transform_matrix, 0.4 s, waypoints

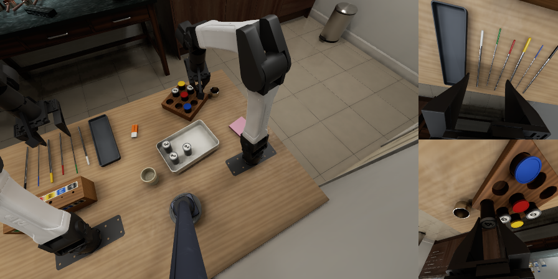R 408 -251 82, 32 -8 -94, 22 97 -1, 32. L 397 293 110, 5 -1 -100, 0 100 -1, 75. Camera -102 -31 627, 43 -23 -87, -47 -88 0
right matrix: -0.921 0.222 0.321 0.408 0.208 0.975 -0.081 -0.251 -0.331 -0.008 -0.944 0.082; gripper: 0.032
left matrix: -0.999 -0.002 0.047 0.397 -0.002 1.000 -0.010 0.293 -0.047 -0.010 -0.999 0.110; gripper: 0.075

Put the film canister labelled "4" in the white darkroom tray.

right matrix: -0.913 0.191 0.362 0.379 0.179 0.982 -0.067 -0.234 -0.368 0.003 -0.930 0.128; gripper: 0.029
left matrix: -0.999 -0.001 0.047 0.397 -0.002 1.000 -0.010 0.293 -0.047 -0.010 -0.999 0.110
